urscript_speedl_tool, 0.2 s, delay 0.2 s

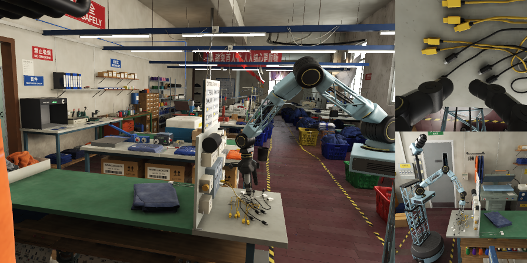R 297 545 1467, 12 99 -6, 26 3 96, 19, tips 0 -22 175, 30 125 157, 0 20 178, -30 116 165. Base. Camera 702, 0 15 99, 100 -3 0

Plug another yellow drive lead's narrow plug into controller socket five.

speedl(in_tool([0.076, -0.038, 0.086, 0.27, -0.12, 1.49]), a=5)
rq_move(222)
set_thumb([0.000, 0.000, 0.000])
set_index([0.000, 0.000, 0.000])
set_middle([0.000, 0.000, 0.000])
set_ring([0.000, 0.000, 0.000])
set_base([0.000, 0.000, 0.00])
